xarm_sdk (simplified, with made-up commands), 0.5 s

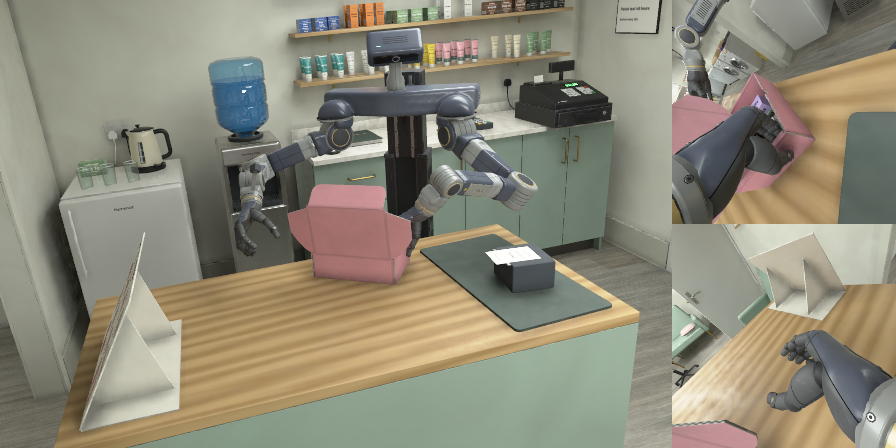R 689 -219 998, 36 78 -51, 87 -48 -11, 62, tips 15 8 124, 21 85 126, 4 86 125, -12 87 122, -27 88 109. L 505 120 905, 23 -4 -97, 18 98 0, 3, tips 15 -37 124, 20 -56 125, 3 -54 125, -12 -52 121, -27 -52 110. Base. Camera 1919 463 1555, -87 -34 -35, -33 94 -8
right.set_servo_cartesian([688.8, -219.2, 997.8, -167.9, -58.3, 50.9])
right.set_gripper_position(553)
right.move_thumb(14.5, 8.0, 124.2)
right.move_index(21.5, 85.5, 125.6)
right.move_middle(4.0, 85.5, 125.4)
right.move_ring(-12.3, 86.6, 121.8)
right.move_little(-27.4, 88.4, 109.3)
left.set_servo_cartesian([505.2, 119.7, 905.1, -180.0, 13.8, 169.7])
left.set_gripper_position(26)
left.move_thumb(15.2, -36.9, 123.9)
left.move_index(19.6, -55.6, 125.2)
left.move_middle(3.3, -54.1, 124.8)
left.move_ring(-11.8, -52.1, 120.7)
left.move_little(-27.3, -51.7, 109.6)
base.move(0.0, 0.0, 0.0)

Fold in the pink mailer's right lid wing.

right.set_servo_cartesian([639.7, -181.0, 1005.9, -181.2, -62.2, 64.0])
right.set_gripper_position(551)
right.move_thumb(14.6, 8.1, 124.2)
right.move_index(21.5, 85.6, 125.6)
right.move_middle(3.5, 85.6, 125.3)
right.move_ring(-12.2, 86.7, 121.8)
right.move_little(-27.4, 88.9, 109.2)
left.set_servo_cartesian([505.1, 119.9, 898.0, -179.9, 14.0, 169.8])
left.set_gripper_position(0)
left.move_thumb(19.3, -73.8, 103.9)
left.move_index(19.8, -33.4, 114.2)
left.move_middle(4.7, -44.1, 119.1)
left.move_ring(-11.0, -46.0, 117.6)
left.move_little(-27.2, -51.6, 109.5)
